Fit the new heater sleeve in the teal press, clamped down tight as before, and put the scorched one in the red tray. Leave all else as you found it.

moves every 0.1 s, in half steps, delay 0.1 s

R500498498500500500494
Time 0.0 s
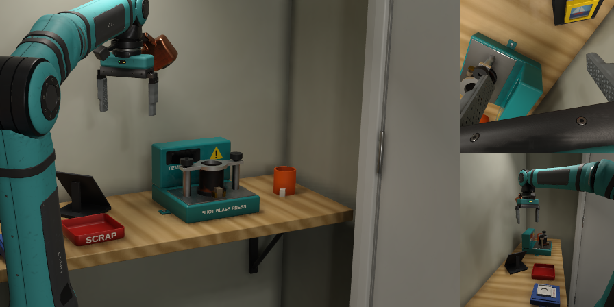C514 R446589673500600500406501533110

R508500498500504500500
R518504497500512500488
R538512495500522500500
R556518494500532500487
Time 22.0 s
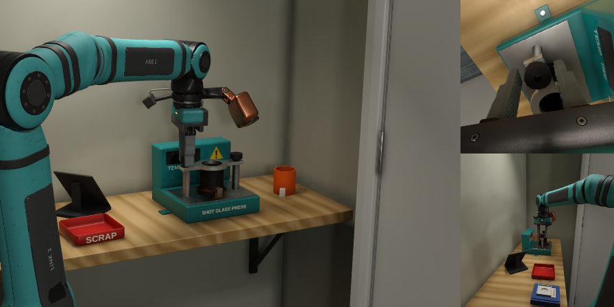C514 R479617671500600500479500598039

R498498498500630500500
R498498498500630500500
R498498498500630500500
R500498500498630502500
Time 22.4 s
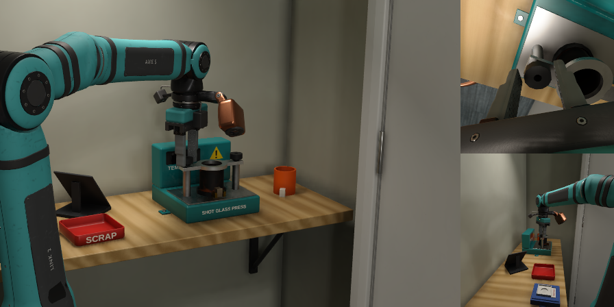C514 R479617670500600500554500584039

R500498500498630502500
R500498498500630502500
R498498498500632500500
R498496498500624500500
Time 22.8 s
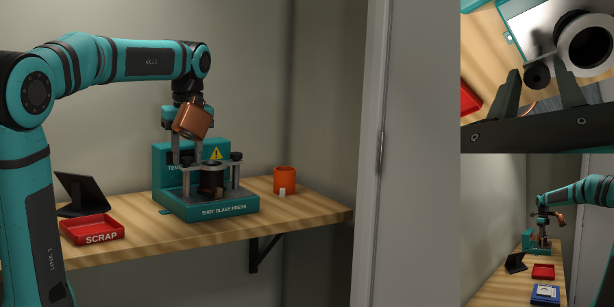C514 R479617671500600500598500521039

R500498498500588502500
R500498498
R500498498500514502500
hold
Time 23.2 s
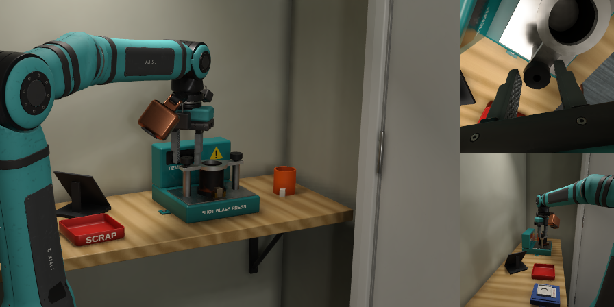C514 R479617671500600501596501473039

hold
hold
R498498498500454498478
R498498498500406498500
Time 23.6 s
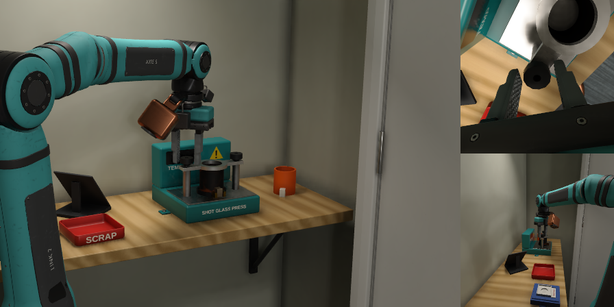C514 R479617671499600500597501474037

R498498498500372498500
R500498498500362500500
R500498498500360500500
R500498498502360498500
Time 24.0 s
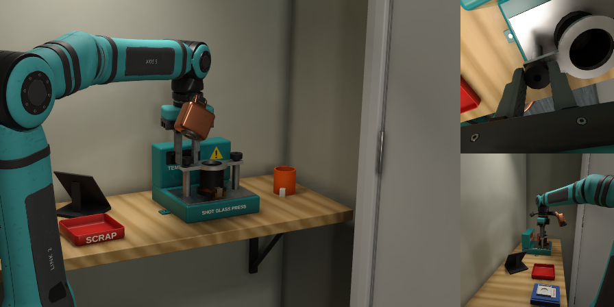C514 R479617671499600500590501544027

R500498498502360498500
R500498498502360500500
R500498498502360500500
R500498498502360500500
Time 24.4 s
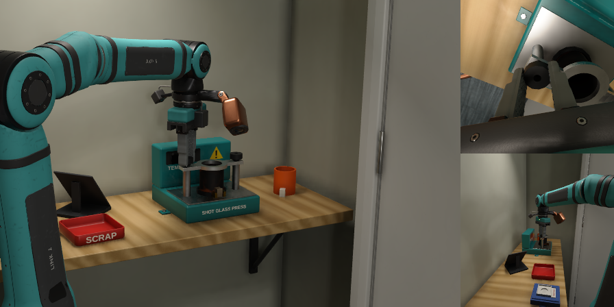C514 R479617671499600499527501596027

R500498498502360500500
R500498498502360500500
R500498498502360500500
R500498498502360500500
